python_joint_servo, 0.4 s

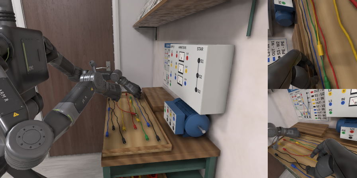R joints 38 31 -55 120 43 -53 72, 384 59 153, -19 72 -67, 97 25 0, 14, tips 15 27 125, 15 67 125, 6 44 74, -10 40 66, -21 39 60. L joints 26 47 -30 89 39 -45 -46, 564 373 28, 48 48 -73, -59 80 14, 10, tips 15 -29 124, 15 -65 125, 6 -44 75, -10 -40 66, -21 -39 60. Torso joints 368. Base. Camera 415 -754 418, 11 96 -28, 99 -11 -1
right.servo_j([0.666, 0.545, -0.966, 2.091, 0.750, -0.927, 1.249])
right.gripper.move(0.014)
right.move_thumb(0.015, 0.027, 0.125)
right.move_index(0.015, 0.067, 0.125)
right.move_middle(0.006, 0.044, 0.074)
right.move_ring(-0.010, 0.040, 0.066)
right.move_little(-0.021, 0.039, 0.060)
left.servo_j([0.454, 0.814, -0.530, 1.555, 0.681, -0.790, -0.808])
left.gripper.move(0.010)
left.move_thumb(0.015, -0.029, 0.124)
left.move_index(0.015, -0.065, 0.125)
left.move_middle(0.006, -0.044, 0.075)
left.move_ring(-0.010, -0.040, 0.066)
left.move_little(-0.021, -0.039, 0.060)
torso.move(0.368)
base.move(0.000, 0.000, 0.000)

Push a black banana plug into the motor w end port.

right.move_thumb(0.015, 0.026, 0.125)
right.move_middle(0.007, 0.044, 0.075)
right.move_ring(-0.010, 0.040, 0.067)
right.move_little(-0.021, 0.039, 0.059)
left.servo_j([0.420, 0.737, -0.457, 1.612, 0.424, -0.897, -0.552])
left.gripper.move(0.012)
left.move_thumb(0.015, -0.028, 0.124)
left.move_index(0.015, -0.066, 0.125)
left.move_ring(-0.010, -0.040, 0.067)
